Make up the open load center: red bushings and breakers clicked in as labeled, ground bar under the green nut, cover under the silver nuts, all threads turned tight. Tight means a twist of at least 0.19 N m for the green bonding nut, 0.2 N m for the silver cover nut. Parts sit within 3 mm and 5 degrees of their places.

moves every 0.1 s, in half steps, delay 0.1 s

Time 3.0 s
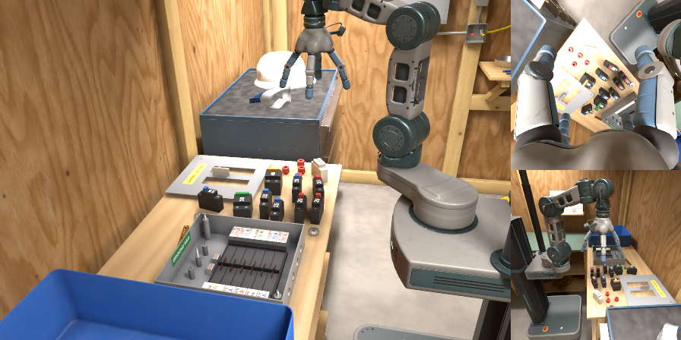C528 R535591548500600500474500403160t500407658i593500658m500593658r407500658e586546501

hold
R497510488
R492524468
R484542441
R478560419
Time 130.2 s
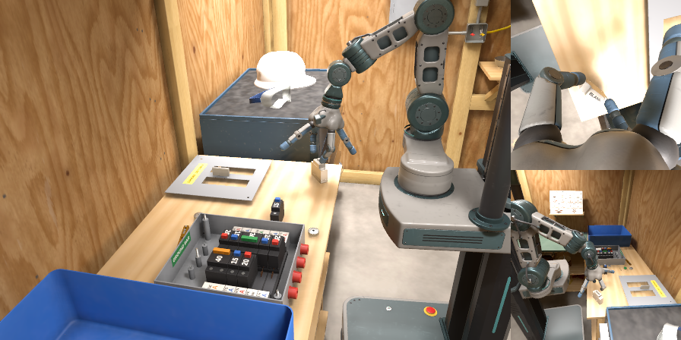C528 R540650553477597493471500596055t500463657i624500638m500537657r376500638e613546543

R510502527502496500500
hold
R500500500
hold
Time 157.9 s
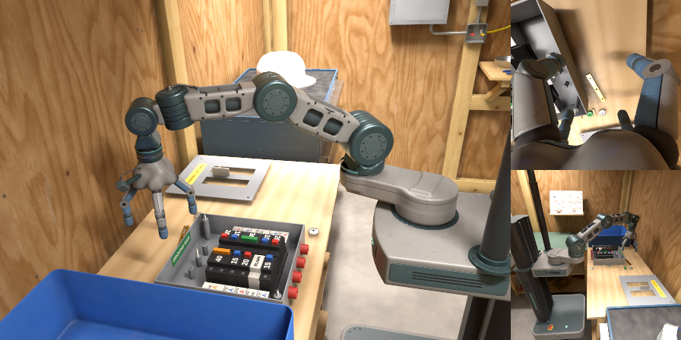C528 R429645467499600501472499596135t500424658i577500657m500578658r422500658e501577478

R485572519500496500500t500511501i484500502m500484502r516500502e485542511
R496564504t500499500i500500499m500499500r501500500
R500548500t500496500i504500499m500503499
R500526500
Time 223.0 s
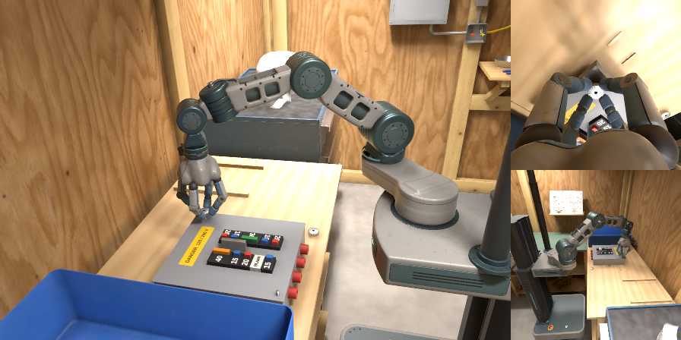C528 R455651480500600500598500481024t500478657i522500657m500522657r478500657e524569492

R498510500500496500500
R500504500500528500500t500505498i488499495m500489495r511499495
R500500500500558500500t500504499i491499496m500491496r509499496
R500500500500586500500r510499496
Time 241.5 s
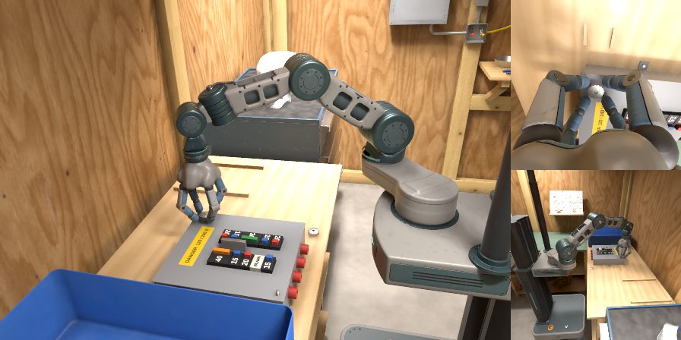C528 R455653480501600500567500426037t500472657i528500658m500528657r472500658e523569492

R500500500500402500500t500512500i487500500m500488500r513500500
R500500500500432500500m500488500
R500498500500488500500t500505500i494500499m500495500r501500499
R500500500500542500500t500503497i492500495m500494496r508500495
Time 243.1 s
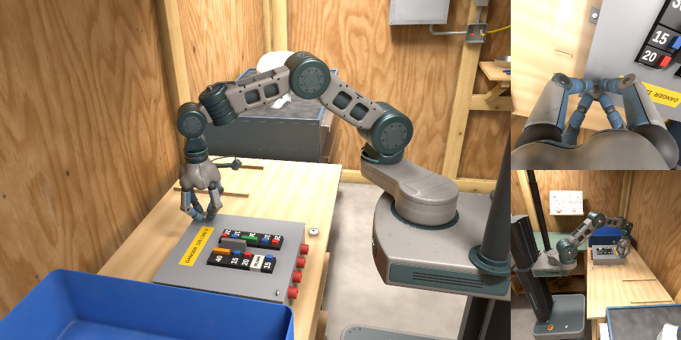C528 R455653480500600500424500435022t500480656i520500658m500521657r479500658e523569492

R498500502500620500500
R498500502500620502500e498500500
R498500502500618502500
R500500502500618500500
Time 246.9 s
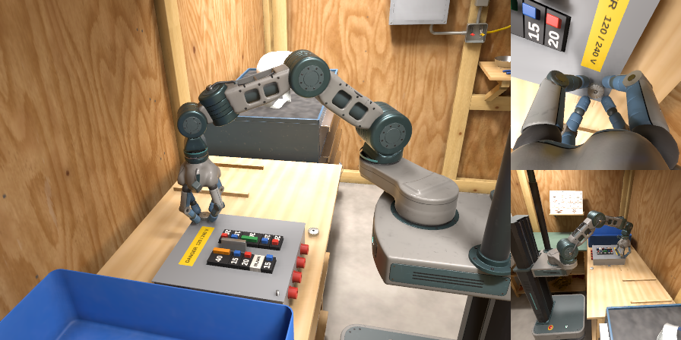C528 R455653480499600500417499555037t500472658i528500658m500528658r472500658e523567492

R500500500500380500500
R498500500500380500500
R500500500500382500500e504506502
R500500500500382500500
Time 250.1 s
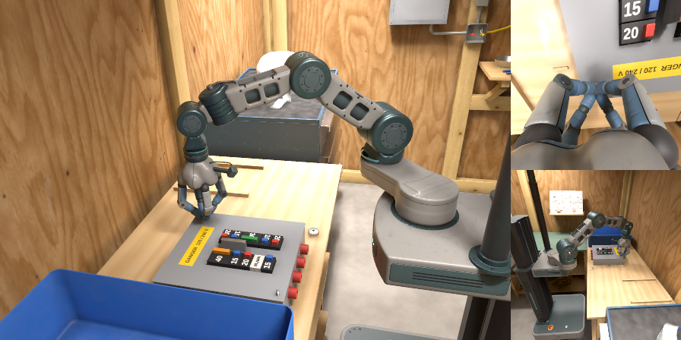C528 R455652480500600501404500472010t500486653i515500654m500515654r486500654e523568492

R500506498498606500500e500506504
R500506498500590500500
R498506498500570500500
R498506498500560500500
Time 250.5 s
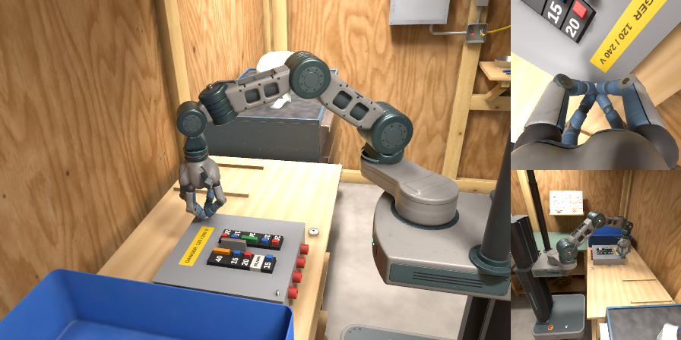C528 R455652480500600500411500546010t500486653i515500654m500515654r486500654e523568492

R498506498500556502500
R498506498500556500500
R498506498500556500500
R498506498500556500500
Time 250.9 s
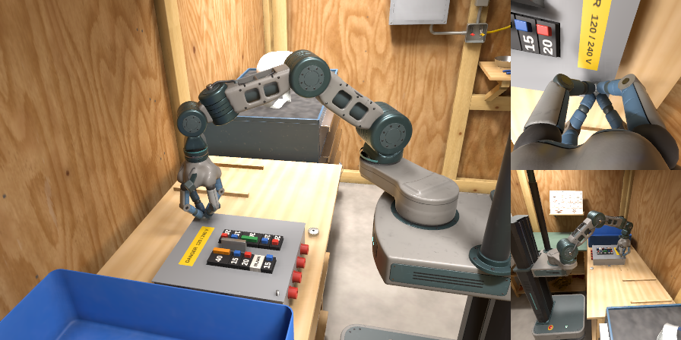C528 R455652480500600500439500579010t500486653i515500654m500515654r486500654e523567492

R498506498500556502500
R498506498500556500500e498506500
R498506500500556500500
R498506500500556500500
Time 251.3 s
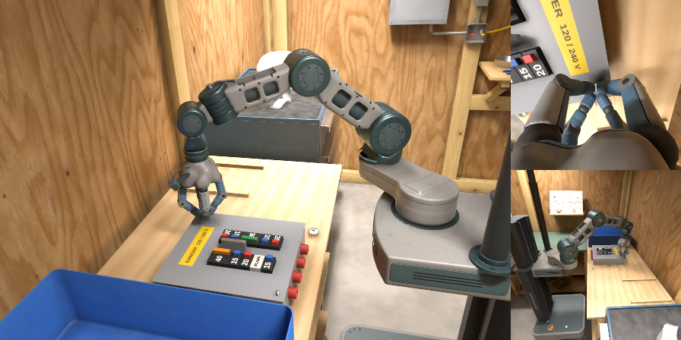C528 R455652480500600500477500597010t500486653i515500654m500515654r486500654e523567492

R498506500500556502500
R498506500500556500500
R498506500500556500500
R498506500500558500500
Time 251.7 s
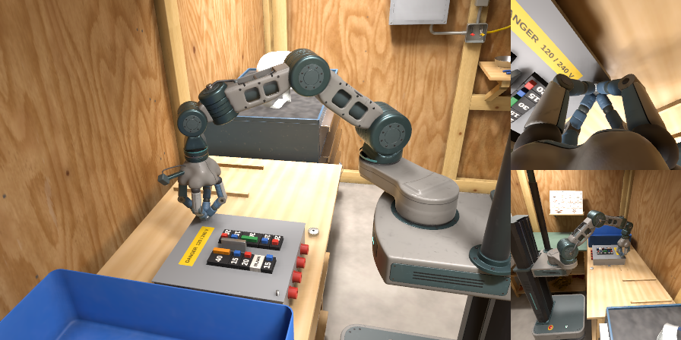C528 R455652480500600500518500598010t500486653i515500654m500515654r486500654e523567492

R498506500500558500500e498504500
R498506500500558500500
R498506500502558500500
R498506500502558500500
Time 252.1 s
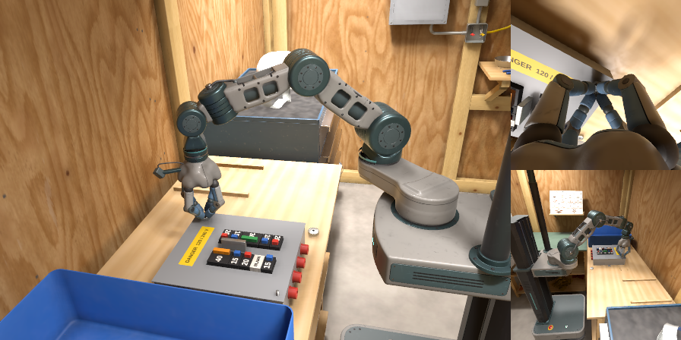C528 R455652480500600500556500583010t500486653i515500654m500515654r486500654e523567492

R498506500500560500500
R498506500500560500500
R498506500500558500500e502506502
R498506500500540500500
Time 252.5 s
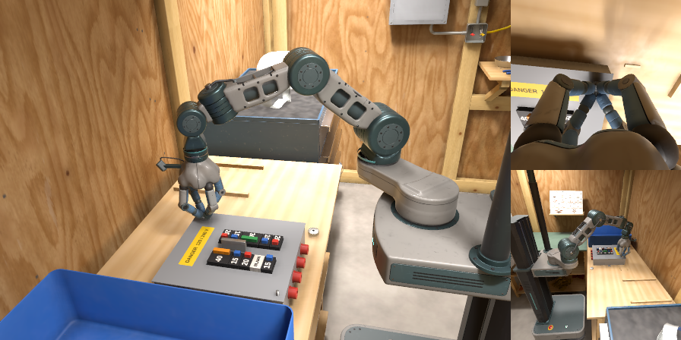C528 R455652479500600500584500554010t500485653i515500654m500515654r486500654e522566491

hold
hold
Ri474500482m500474482r525500482
R500504502t500508496i482500489m500482489r517500489
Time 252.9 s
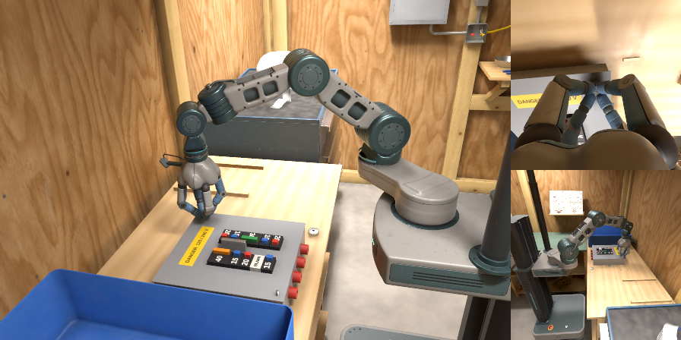C528 R455652479500600500591500542010t500486653i515500654m500515654r486500654e522567492

Rt500496501i499500498m500500498r500500498
R500498502t500487504i512500503m500513503r486500503
R502480500500502500500t500485505i515500504m500515504r484500504
R508460499500494500500t500486504m500515504r485500504
R528464500500474500500t500495501i507500502m500507502r493500502
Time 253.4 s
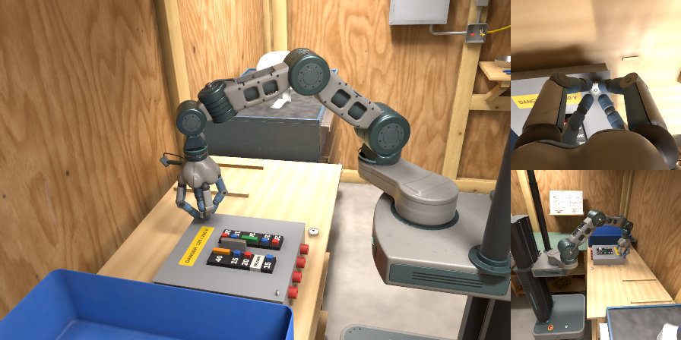C528 R455650479500600500591500540028t500476656i522500656m500523656r478500656e523566492

R548480503500452500500
R564492502500434500500
R574498501500424500500
R576502501500422500500
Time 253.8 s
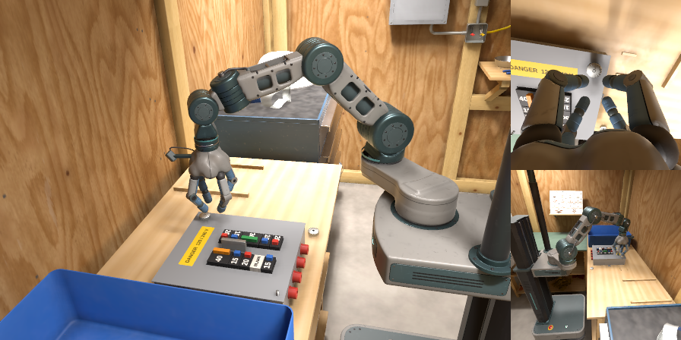C528 R464645480500600500574500567040t500470658i529500658m500530657r471500657e532560493

R576504501500422498500t500499500i501500500m500501500r499500500
R576504501500422498500
R576502501500420498500
R576502501500420498500
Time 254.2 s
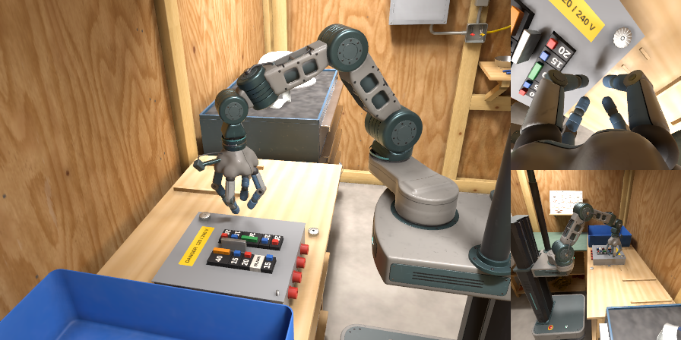C528 R481646480499600500524500597041t500470658i530500658m500530657r470500658e546554495

R576504501500422498500i501500500r499500500e563482510
R576504501500422498500e561488508
R576502501500422498500
R574502501500422500500
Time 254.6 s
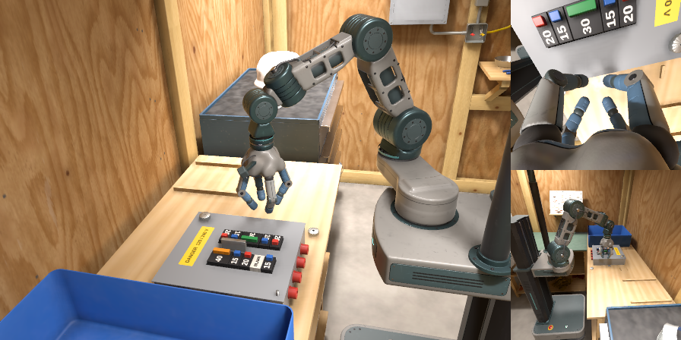C528 R497647480500600500465500594042t500469658i530500658m500530657r469500658e560550497

R574504501500420498500t500499500i501500500m500501500r499500500
R576502501500420498500
R574504501500422498500
R568508501500430498500
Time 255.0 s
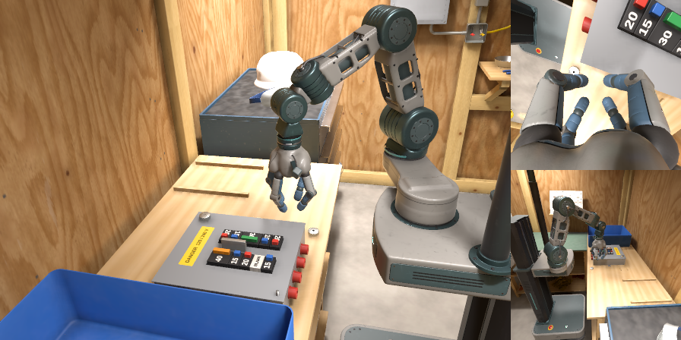C528 R514647480499600500418499558043t500469658i531500658m500531658r469500658e573545499

R560518502500440498500
R538542501500460498500
R518564501500480500500
R506564500
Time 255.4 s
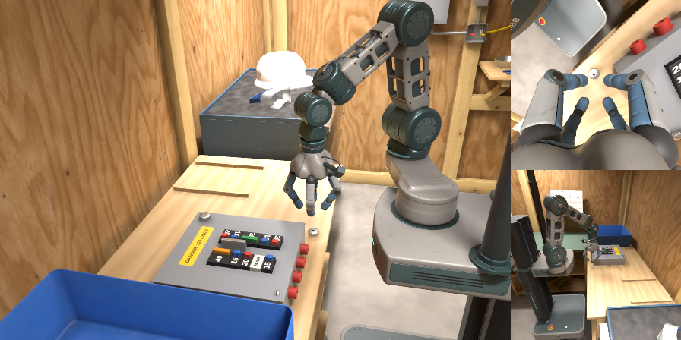C528 R526652480500600500402500517044t500468658i531500658m500531658r468500658e580544501

R502548500
R500526500500500500500
hold
hold
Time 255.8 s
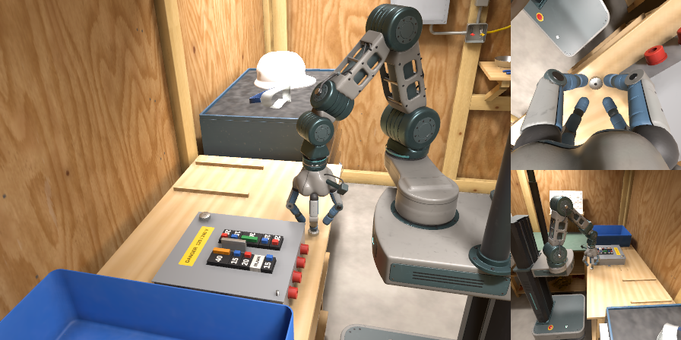C528 R527663480500600500401500514044t500468658i531500658m500531658r468500658e574546498

hold
R498518502
R498534504
R498538502
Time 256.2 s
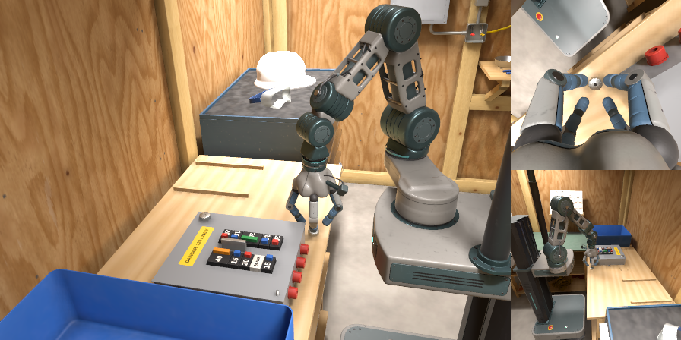C528 R527664480500600500401500514044t500468658i531500658m500531658r468500658e572546498

R500532500t500506500i493500500m500494500r506500500e481514489
R500520500t500512500i487500500m500488500r512500500
Rt500512500i487500500m500488500r512500500
Rt500509500m500491500r510500500
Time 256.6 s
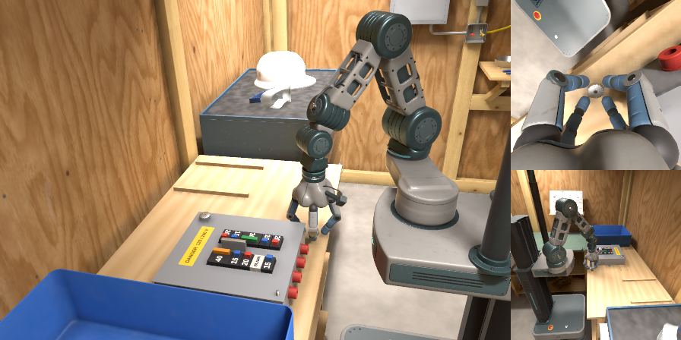C528 R527671480500600500401500514034t500473658i527500658m500527658r473500658e568549496

R500500500t500503498i494500497m500495497r506500497
Rt500506496i489500494m500489494r511500494
Rt500509494i484500491m500484491r515500491
R500496500i485500492m500485492
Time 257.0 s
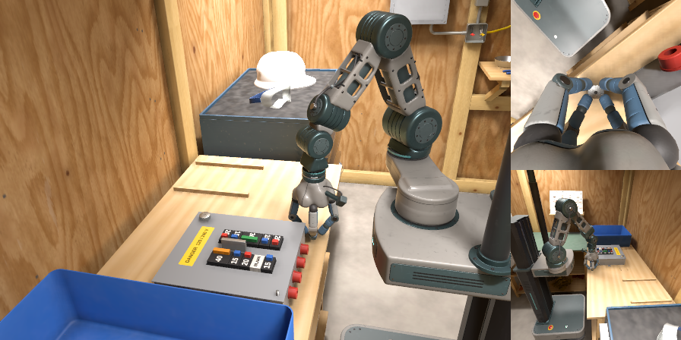C528 R527671480500600500401500514024t500478658i521500658m500522658r478500658e568549496

R500472500m500486493r514500493
R500444500500498500500
R498416494500492500500
R495404484500482500500
